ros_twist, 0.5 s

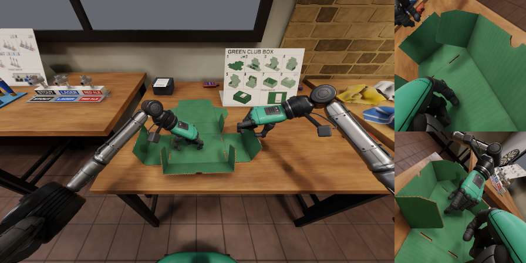R 514 -186 93, 15 24 -96, 4 97 25, 26, tips 16 18 106, 16 75 108, 6 43 74, -10 40 66, -22 39 60. L 514 34 13, 2 0 -100, -5 100 0, 42, tips 14 -9 119, 15 -88 121, 6 -44 75, -10 -40 66, -22 -39 60. Base. Head 0 32. Camera 180 0 440, 71 0 -70, 0 -100 0

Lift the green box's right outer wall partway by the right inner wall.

right_twist: {linear: {x: 0.008, y: -0.036, z: -0.005}, angular: {x: 0.10, y: -0.08, z: -0.02}}
right_gripper: {position: 0.026}
right_thumb: {thumb_x: 0.000, thumb_y: 0.000, thumb_z: 0.000}
right_index: {index_x: 0.000, index_y: 0.000, index_z: 0.000}
right_middle: {middle_x: 0.000, middle_y: 0.000, middle_z: 0.000}
right_ring: {ring_x: 0.000, ring_y: 0.000, ring_z: 0.000}
right_little: {little_x: 0.000, little_y: 0.000, little_z: 0.000}
left_twist: {linear: {x: 0.000, y: 0.000, z: 0.000}, angular: {x: 0.00, y: 0.00, z: 0.00}}
left_gripper: {position: 0.025}
left_thumb: {thumb_x: 0.000, thumb_y: 0.000, thumb_z: 0.000}
left_index: {index_x: 0.000, index_y: 0.000, index_z: 0.000}
left_middle: {middle_x: 0.000, middle_y: 0.000, middle_z: 0.000}
left_ring: {ring_x: 0.000, ring_y: 0.000, ring_z: 0.000}
left_little: {little_x: 0.000, little_y: 0.000, little_z: 0.000}
cmd_vel: {linear: {x: 0.000, y: 0.000}, angular: {z: 0.000}}
head: {pan: 0.00, tilt: 0.00}
